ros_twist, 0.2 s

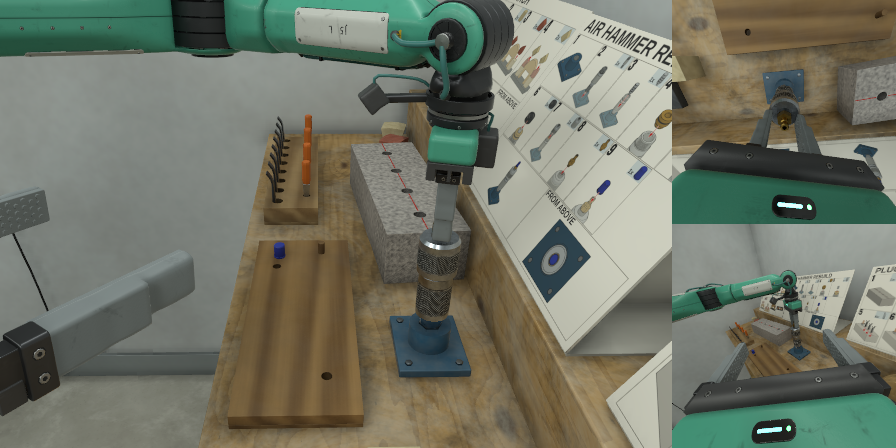R 470 -143 352, 58 81 -7, 81 -59 0, 110. L 735 169 193, -1 0 -100, 27 96 0, 34. Base. Camera 587 -391 498, 4 88 -48, 100 -3 1

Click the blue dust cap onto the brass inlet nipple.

right_twist: {linear: {x: 0.000, y: 0.000, z: 0.000}, angular: {x: 0.00, y: 0.00, z: 0.00}}
right_gripper: {position: 0.110}
left_twist: {linear: {x: -0.003, y: -0.001, z: 0.032}, angular: {x: 0.00, y: -0.03, z: 0.00}}
left_gripper: {position: 0.037}
cmd_vel: {linear: {x: 0.000, y: 0.000}, angular: {z: 0.00}}
